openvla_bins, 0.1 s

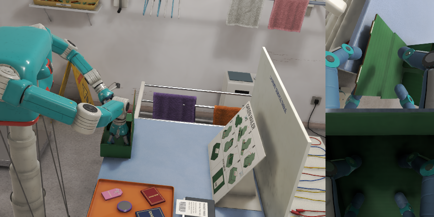R -205 170 1850, -9 87 49, -70 -40 59, 66, tips 0 -40 123, 40 0 123, 0 40 123, -41 0 123. L -239 13 2056, 58 82 -2, 74 -54 -40, 67, tips 0 40 123, 39 0 123, 0 -40 123, -40 0 123. Base. Camera 1087, 9 -87 -49

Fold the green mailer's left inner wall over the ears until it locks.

128 128 128 128 128 128 156 128 128 128 128 128 128 128 128 128 128 128 128 130 122 126 109 124 129 133 128 128 128 128 128 128 128 128 128 128 128 128 128 128 128
